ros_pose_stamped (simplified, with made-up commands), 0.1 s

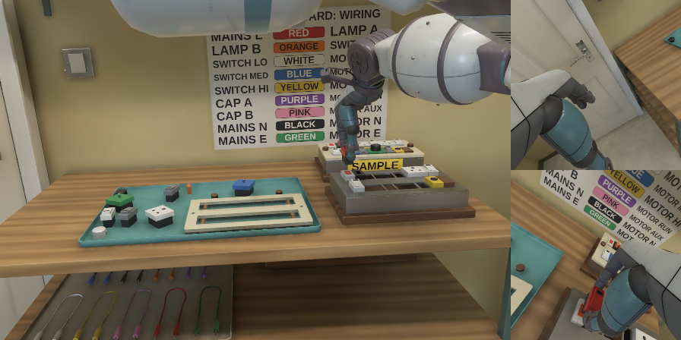R 746 -436 130, 0 0 -100, 100 0 0, 24, tips 22 27 153, 22 88 155, 9 55 78. L 459 575 292, 0 0 -100, -100 0 0, 119, tips 21 14 152, 30 -130 154, 6 -130 154. Base. Camera -235 -196 396, 95 -2 -30, -3 -100 -4
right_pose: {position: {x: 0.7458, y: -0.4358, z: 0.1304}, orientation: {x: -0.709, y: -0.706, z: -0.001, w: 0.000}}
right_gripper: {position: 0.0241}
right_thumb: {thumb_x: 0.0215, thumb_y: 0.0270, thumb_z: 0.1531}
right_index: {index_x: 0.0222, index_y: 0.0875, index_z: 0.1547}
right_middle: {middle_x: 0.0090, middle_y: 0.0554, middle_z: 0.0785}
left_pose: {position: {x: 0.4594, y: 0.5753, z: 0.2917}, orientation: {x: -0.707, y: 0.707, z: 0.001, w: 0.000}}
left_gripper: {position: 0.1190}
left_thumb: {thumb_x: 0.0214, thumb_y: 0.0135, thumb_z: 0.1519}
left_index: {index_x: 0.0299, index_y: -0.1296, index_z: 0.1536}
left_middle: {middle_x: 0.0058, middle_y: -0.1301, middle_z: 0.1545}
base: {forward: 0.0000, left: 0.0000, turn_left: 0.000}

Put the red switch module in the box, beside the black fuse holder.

right_pose: {position: {x: 0.7435, y: -0.4744, z: 0.1194}, orientation: {x: -0.709, y: -0.705, z: -0.001, w: 0.000}}
right_gripper: {position: 0.0087}
right_thumb: {thumb_x: 0.0225, thumb_y: 0.0446, thumb_z: 0.1491}
right_index: {index_x: 0.0246, index_y: 0.0706, index_z: 0.1508}
right_middle: {middle_x: 0.0091, middle_y: 0.0554, middle_z: 0.0784}
left_pose: {position: {x: 0.4596, y: 0.5755, z: 0.2919}, orientation: {x: -0.707, y: 0.707, z: 0.002, w: 0.000}}
